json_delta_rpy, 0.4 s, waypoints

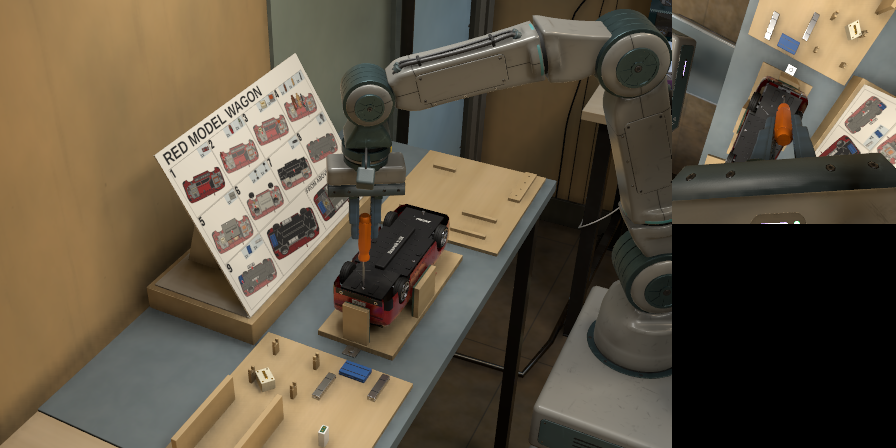R 454 237 215, 2 0 -100, 85 53 1, 17. Camera -48 1219 983, 40 -72 -57, -88 -48 -2

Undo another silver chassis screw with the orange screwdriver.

{"arm": {"position": {"x": 0.8, "y": 1.6, "z": -2.5}, "rotation": {"roll": -0.5, "pitch": 0.6, "yaw": 55.8}, "grip": 0.00}}
